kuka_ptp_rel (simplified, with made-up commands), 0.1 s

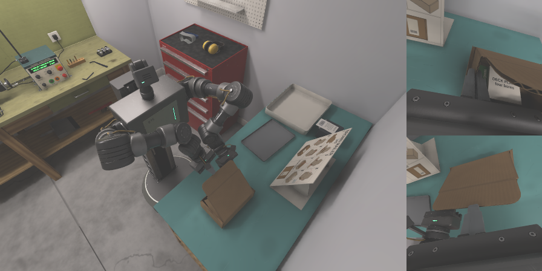R joints 132 11 -110 115 -54 6 17, 508 -16 238, 38 23 -89, 5 -97 -23, 0. L joints 116 2 -129 127 -74 -47 38, 563 112 123, 81 -3 -58, -3 -100 2, 2. Torso joints 659. Base. Camera 823 -353 1098, -45 42 -79, 71 70 -3

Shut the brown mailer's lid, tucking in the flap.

R: PTP_REL {A1 -0.77, A2 0.61, A3 -0.30, A4 -0.51, A5 0.56, A6 -0.16, A7 -1.42}
L: PTP_REL {A1 -0.01, A2 0.01, A3 0.02, A4 -0.06, A5 0.04, A6 0.03, A7 -0.09}
L: GRIP(0.0)
